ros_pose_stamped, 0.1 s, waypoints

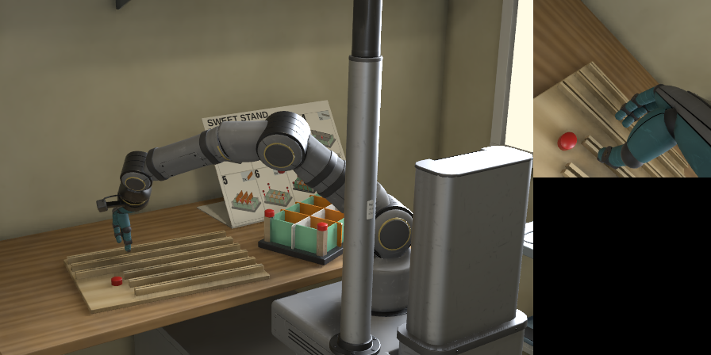R 477 368 950, 0 -1 -100, 99 -13 0, 40, tips 12 13 105, 18 65 105, 3 66 106. Base. Camera -1020 942 1597, 81 -50 -30, -53 -85 0
pose: {position: {x: 0.4772, y: 0.3684, z: 0.9499}, orientation: {x: 0.751, y: 0.661, z: -0.004, w: 0.000}}
gripper: {position: 0.0401}
thumb: {thumb_x: 0.0124, thumb_y: 0.0128, thumb_z: 0.1049}
index: {index_x: 0.0177, index_y: 0.0653, index_z: 0.1053}
middle: {middle_x: 0.0030, middle_y: 0.0656, middle_z: 0.1058}
base: {forward: 0.0000, left: 0.0000, turn_left: 0.000}

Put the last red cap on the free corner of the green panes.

pose: {position: {x: 0.4720, y: 0.3905, z: 0.9210}, orientation: {x: 0.749, y: 0.663, z: 0.003, w: 0.003}}
gripper: {position: 0.0413}
thumb: {thumb_x: 0.0127, thumb_y: 0.0126, thumb_z: 0.1049}
index: {index_x: 0.0177, index_y: 0.0654, index_z: 0.1053}
middle: {middle_x: 0.0030, middle_y: 0.0657, middle_z: 0.1057}
base: {forward: 0.0003, left: 0.0004, turn_left: 0.000}
